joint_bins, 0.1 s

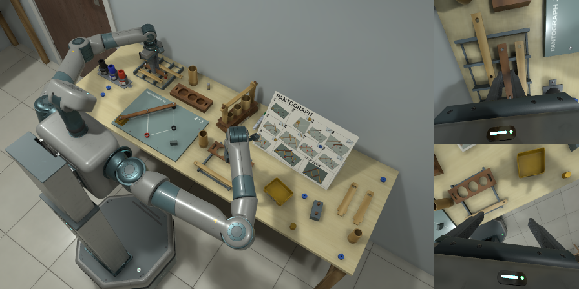R joints 99 87 -82 129 -79 103 -107, 389 -463 204, 0 0 -100, -50 -87 0, 128. L joints 79 40 -81 74 81 -90 127, 718 333 42, 0 1 -100, -100 -7 0, 21. Torso joints 634. Base. Camera -244 -871 1534, 44 34 -83, 62 -78 0

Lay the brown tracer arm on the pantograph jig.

128 128 128 128 128 128 128 255 130 133 129 147 131 124 120 0 128 128 128 128
